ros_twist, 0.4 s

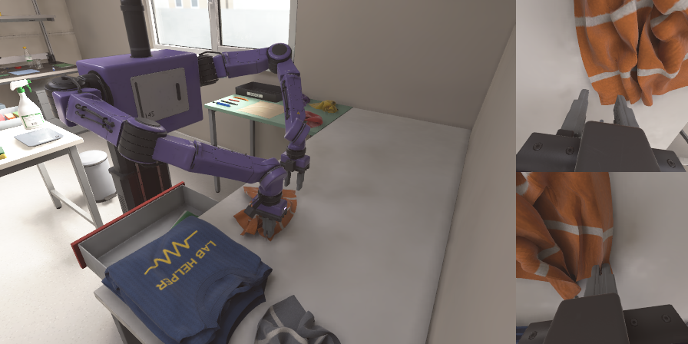R 550 14 802, 0 0 -100, 99 15 0, 3. L 492 252 834, 0 0 -100, -100 -7 0, 40. Base. Camera 935 -549 1416, -52 69 -50, 79 61 0

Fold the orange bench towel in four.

right_twist: {linear: {x: 0.000, y: 0.000, z: 0.000}, angular: {x: 0.00, y: 0.00, z: 0.00}}
right_gripper: {position: 0.000}
left_twist: {linear: {x: -0.017, y: 0.007, z: -0.011}, angular: {x: 0.00, y: 0.00, z: 0.38}}
left_gripper: {position: 0.037}
cmd_vel: {linear: {x: 0.000, y: 0.000}, angular: {z: 0.000}}
